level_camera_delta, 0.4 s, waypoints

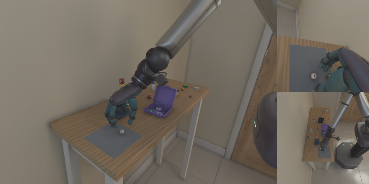R -39 280 449, 0 100 0, -95 0 -30, 34, tips 15 22 124, 24 71 125, 6 71 125, -10 41 61, -22 40 55. Base. Camera 322, 2 35 94, 100 -5 0

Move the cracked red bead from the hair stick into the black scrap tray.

R487372600500500500497t500502500i500499500m500499500r500499504l501499504 B500500500
